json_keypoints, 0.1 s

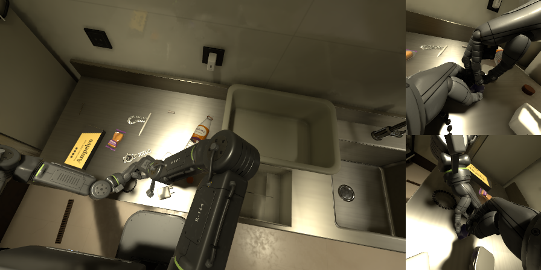R 382 2 859, 0 2 -100, 38 92 1, 2, tips 13 31 104, 19 40 104, 6 51 106, -8 36 48, -18 35 43. L 386 3 819, 8 -81 -59, -100 -10 0, 14, tips 14 -25 104, 20 -52 106, 5 -52 105, -9 -36 47, -18 -35 43. Base. Camera 248 -212 1666, 38 2 -92, 16 -99 5
{"right": {"points": [382.4, 0.3, 978.6, 378.0, -7.8, 858.4, 386.3, 12.3, 858.7], "thumb": [12.8, 31.4, 103.9], "index": [18.8, 40.2, 103.9], "middle": [5.9, 51.3, 105.6], "ring": [-8.1, 35.6, 47.5], "little": [-18.2, 34.7, 42.9]}, "left": {"points": [376.4, 99.6, 889.2, 368.7, 1.1, 819.0, 402.7, 4.4, 818.9], "thumb": [13.7, -25.3, 104.3], "index": [20.1, -52.4, 106.2], "middle": [5.4, -51.8, 104.8], "ring": [-8.6, -36.1, 46.8], "little": [-18.2, -34.9, 43.0]}, "base": [0.0, 0.0, 0.000]}

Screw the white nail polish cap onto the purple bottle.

{"right": {"points": [383.2, -1.3, 978.2, 375.6, -7.2, 858.2, 391.2, 5.4, 858.3], "thumb": [11.4, 43.9, 98.9], "index": [19.2, 40.6, 103.8], "middle": [4.9, 39.6, 100.6], "ring": [-8.2, 35.1, 47.9], "little": [-17.7, 34.0, 43.5]}, "left": {"points": [376.0, 99.2, 888.9, 375.5, 1.5, 818.6, 395.4, 3.4, 818.6], "thumb": [14.1, -40.5, 99.5], "index": [18.1, -40.3, 102.2], "middle": [5.0, -45.4, 102.0], "ring": [-8.8, -35.5, 47.2], "little": [-17.9, -34.9, 43.1]}}
